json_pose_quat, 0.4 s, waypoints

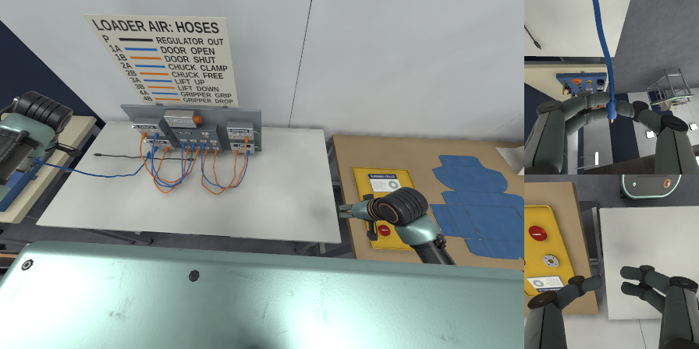R 330 -299 184, 24 1 -97, -3 100 0, 22, tips 0 -20 129, 12 19 130, -12 19 130. L 376 703 354, -20 73 -65, -98 -12 16, 7, tips 0 13 130, 12 -10 131, -12 -12 131. Base. Camera 119 4 790, 50 3 -86, 6 -100 0
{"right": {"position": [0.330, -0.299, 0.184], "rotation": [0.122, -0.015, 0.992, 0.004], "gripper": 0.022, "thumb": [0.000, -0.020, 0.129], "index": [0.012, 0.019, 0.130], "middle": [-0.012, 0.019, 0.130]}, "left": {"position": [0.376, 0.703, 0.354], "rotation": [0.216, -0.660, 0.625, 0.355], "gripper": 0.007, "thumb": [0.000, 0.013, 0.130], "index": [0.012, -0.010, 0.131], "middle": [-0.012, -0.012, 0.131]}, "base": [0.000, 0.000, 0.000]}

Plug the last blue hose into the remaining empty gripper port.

{"right": {"position": [0.329, -0.299, 0.185], "thumb": [0.000, -0.021, 0.129]}, "left": {"position": [0.416, 0.734, 0.390], "rotation": [0.169, -0.613, 0.732, 0.244], "gripper": 0.000, "thumb": [0.000, -0.002, 0.120], "index": [0.012, 0.002, 0.124], "middle": [-0.012, 0.002, 0.124]}}
